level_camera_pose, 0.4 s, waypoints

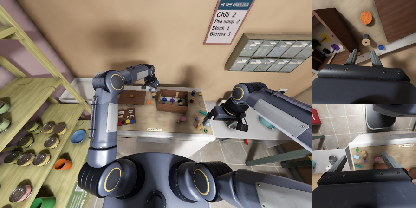R 302 473 232, 0 100 0, -100 0 4, 110. L -15 614 612, 16 97 20, -78 0 62, 42. Base. Head 2 53. Camera 737, 0 80 60, 100 0 0
R576618308500600500400500504110 L496653403516597520422500562042 B500500500 E500500

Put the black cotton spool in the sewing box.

L495672404516597520422500562042
